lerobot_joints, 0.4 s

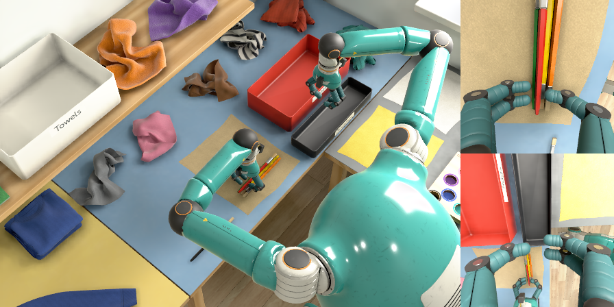R joints 94 102 -49 124 -71 94 50, 401 -326 183, -1 1 -100, -100 0 1, 18, tips 0 -18 129, 12 17 130, -12 17 131. L joints 106 34 -76 98 -98 87 -94, 460 -23 10, 0 -1 -100, -100 0 0, 20, tips 0 19 129, 12 -17 131, -12 -17 131. Torso joints 363. Base. Camera -197 725 1614, 40 -41 -82, -76 -65 -4
{"right_j1.pos": 93.6, "right_j2.pos": 102.2, "right_j3.pos": -48.5, "right_j4.pos": 124.2, "right_j5.pos": -70.8, "right_j6.pos": 94.3, "right_j7.pos": 49.7, "right_grip.pos": 14, "right_thumb_x.pos": 0.0, "right_thumb_y.pos": -18.4, "right_thumb_z.pos": 129.2, "right_index_x.pos": 11.5, "right_index_y.pos": 16.9, "right_index_z.pos": 130.3, "right_middle_x.pos": -11.5, "right_middle_y.pos": 17.0, "right_middle_z.pos": 130.7, "left_j1.pos": 106.2, "left_j2.pos": 34.5, "left_j3.pos": -75.6, "left_j4.pos": 97.5, "left_j5.pos": -98.4, "left_j6.pos": 86.7, "left_j7.pos": -93.8, "left_grip.pos": 15, "left_thumb_x.pos": 0.0, "left_thumb_y.pos": 19.3, "left_thumb_z.pos": 129.2, "left_index_x.pos": 11.5, "left_index_y.pos": -17.4, "left_index_z.pos": 130.9, "left_middle_x.pos": -11.5, "left_middle_y.pos": -17.3, "left_middle_z.pos": 130.9, "t1.pos": 363.0, "forward.pos": 0.0, "left.pos": 0.0, "turn_left.pos": 0.0}

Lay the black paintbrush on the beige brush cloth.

{"right_j1.pos": 93.6, "right_j2.pos": 102.2, "right_j3.pos": -48.5, "right_j4.pos": 124.3, "right_j5.pos": -70.8, "right_j6.pos": 94.3, "right_j7.pos": 49.7, "right_grip.pos": 14, "right_thumb_x.pos": 0.0, "right_thumb_y.pos": -18.3, "right_thumb_z.pos": 128.7, "right_index_x.pos": 11.5, "right_index_y.pos": 17.0, "right_index_z.pos": 130.2, "right_middle_x.pos": -11.5, "right_middle_y.pos": 17.1, "right_middle_z.pos": 130.6, "left_j1.pos": 107.2, "left_j2.pos": 35.5, "left_j3.pos": -74.7, "left_j4.pos": 98.6, "left_j5.pos": -97.1, "left_j6.pos": 87.8, "left_j7.pos": -93.5, "left_grip.pos": 16, "left_thumb_x.pos": 0.0, "left_thumb_y.pos": 19.1, "left_thumb_z.pos": 129.3, "left_index_x.pos": 11.5, "left_index_y.pos": -17.6, "left_index_z.pos": 130.9, "left_middle_x.pos": -11.5, "left_middle_y.pos": -17.8, "left_middle_z.pos": 130.9, "t1.pos": 363.0, "forward.pos": -0.2, "left.pos": -0.1, "turn_left.pos": 0.0}
